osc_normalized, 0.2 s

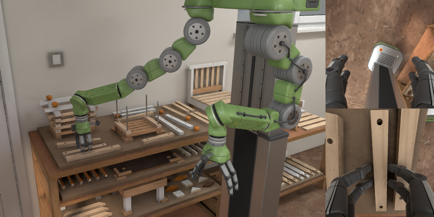R 518 -517 43, 0 0 -100, 0 100 0, 32, tips 18 -24 146, 18 24 147, -18 24 146, -18 -24 147. L 265 190 153, 0 0 -100, 34 -94 0, 126, tips 18 74 147, 18 -74 147, -18 -74 147, -18 74 147. Base. Camera 931 962 770, -48 -81 -33, -86 50 1

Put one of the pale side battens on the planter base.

[0.000, 0.000, 0.000, 0.000, 0.000, 0.000, 0.49, 0.000, 0.000, 0.000, 0.000, 0.000, 0.000, 0.000, 0.000, 0.000, 0.000, 0.000, 0.000, -0.002, 0.000, 0.001, 0.000, 0.000, 0.000, -1.00, 0.000, 0.000, 0.000, 0.000, 0.000, 0.000, 0.000, 0.000, 0.000, 0.000, 0.000, 0.000, 0.000, 0.000, 0.000]
